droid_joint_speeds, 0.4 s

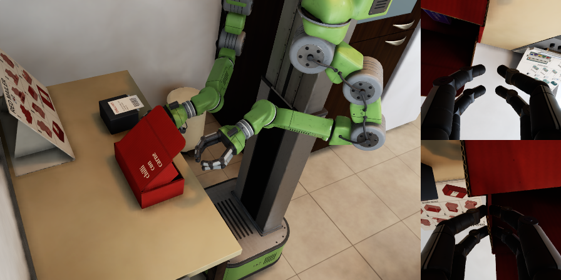R joints -47 -49 42 92 -62 -56 15, 450 -69 118, 97 -2 -23, 4 100 8, 0, tips 18 -10 146, 18 4 146, -18 6 146, -18 -8 146. L joints -46 -68 31 125 -50 -65 17, 364 177 171, 93 13 -34, -19 97 -17, 16, tips 18 16 147, 18 -16 146, -18 -16 146, -18 15 146. Torso joints 779. Base. Camera 814 858 1062, -40 -59 -70, -87 47 11

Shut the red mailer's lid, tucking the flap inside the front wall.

[0.00, 0.00, 0.00, 0.00, 0.00, -0.01, 0.00, 1.00, 0.000, 0.000, 0.000, 0.000, 0.000, 0.000, 0.000, 0.000, 0.000, 0.000, 0.000, 0.000, 0.27, 0.07, 0.73, 0.29, 1.64, -1.45, 0.29, 0.87, 0.000, 0.000, 0.000, 0.000, 0.000, 0.000, 0.000, 0.000, 0.000, 0.000, 0.000, 0.000, 0.000, 0.000, 0.000, 0.000]
